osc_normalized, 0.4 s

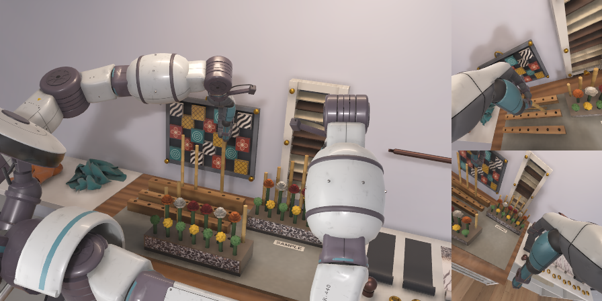R 488 -627 370, 0 0 -100, 100 0 0, 119, tips 21 -14 152, 30 130 154, 6 130 155. L 786 -248 341, 1 -2 -100, -95 -31 0, 0, tips 23 -51 151, 31 -67 150, 6 -70 149. Base. Camera -540 -725 860, 87 31 -38, 36 -93 5

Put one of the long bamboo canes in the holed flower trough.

[0.000, 0.000, 0.000, 0.000, 0.000, 0.000, -1.00, 0.000, 0.000, 0.000, 0.000, 0.000, 0.000, 0.000, 0.000, 0.000, -0.526, 0.145, -0.090, -0.019, 0.026, 0.110, 1.00, 0.000, 0.000, 0.000, 0.000, 0.000, 0.000, 0.000, 0.000, 0.000, 0.000, 0.000, 0.000]
